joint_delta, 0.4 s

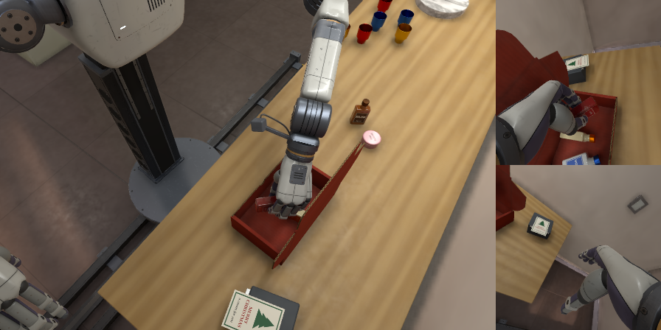R joints 2 140 -39 122 -22 7 149, 409 -473 313, 0 0 -100, 100 0 0, 96, tips 15 -12 123, 21 106 124, 4 106 125, -13 107 122, -28 104 102. L joints 74 22 -96 83 81 -37 16, 551 -60 126, -20 -17 -97, -65 76 0, 16, tips 16 -30 124, 20 -62 125, 4 -60 125, -12 -58 122, -27 -59 110. Torso joints 740. Base. Camera 705 -334 823, -33 39 -86, 76 65 0

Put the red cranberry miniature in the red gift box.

R501499500499500501500500 L499477496478497506504485t499472489i500517494m500509497r501505498 B500500500
